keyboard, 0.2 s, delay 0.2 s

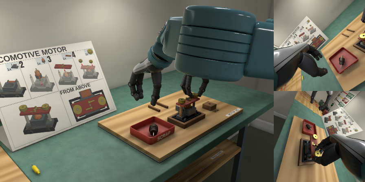R 215 361 913, 0 100 0, -99 0 -14, 18, tips 14 30 124, 24 62 125, 6 63 124. L 30 302 724, 0 100 0, 69 0 -73, 42, tips 15 -18 124, 24 -75 125, 7 -75 125. Base. Camera 472, 0 36 93, 100 -1 0

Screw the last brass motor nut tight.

R> e20 x15 thumb 1 -1 -1
